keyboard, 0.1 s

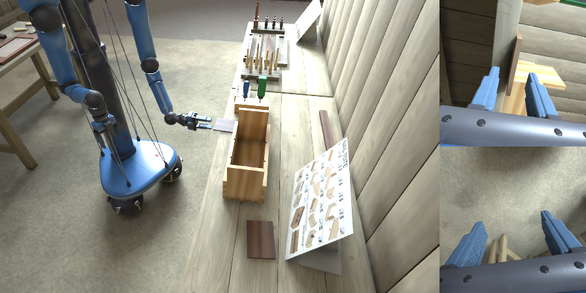R -521 914 989, 9 99 -9, 64 1 77, 80. L -61 989 1206, 98 0 -21, 0 -100 0, 40. Base. Camera 993, 0 69 72, 100 1 0

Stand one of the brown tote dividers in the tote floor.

L> d7 s1
